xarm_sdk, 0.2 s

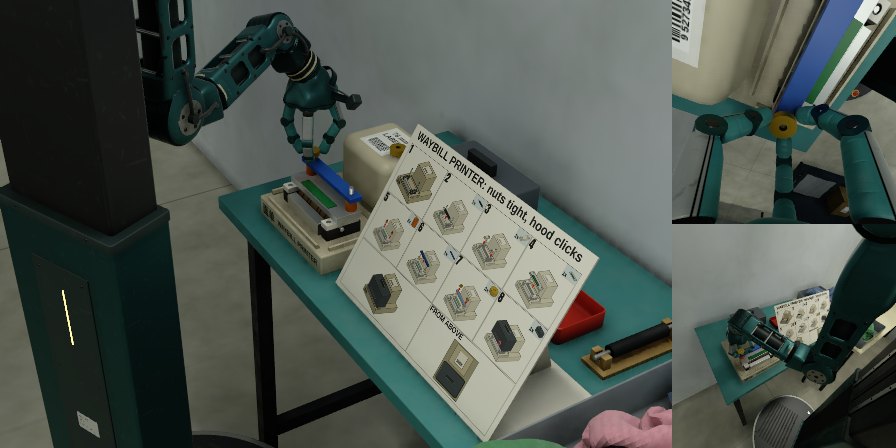R 380 -19 135, 0 0 -100, -87 49 0, 29, tips 0 -23 152, 20 12 152, -20 11 152. Base. Camera -843 -955 994, 68 49 -55, 59 -81 0
arm.set_servo_cartesian([379.9, -18.6, 134.7, 179.9, 0.0, -119.5])
arm.set_gripper_position(167)
arm.move_thumb(0.0, -22.7, 151.9)
arm.move_index(20.0, 11.6, 152.2)
arm.move_middle(-19.6, 11.3, 152.3)
base.move(0.0, 0.0, 0.0)

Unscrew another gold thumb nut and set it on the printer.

arm.set_servo_cartesian([380.7, -18.0, 134.7, 179.9, 0.0, -146.0])
arm.set_gripper_position(178)
arm.move_thumb(0.0, -24.0, 152.0)
arm.move_index(21.5, 12.3, 152.2)
arm.move_middle(-20.6, 11.3, 152.3)
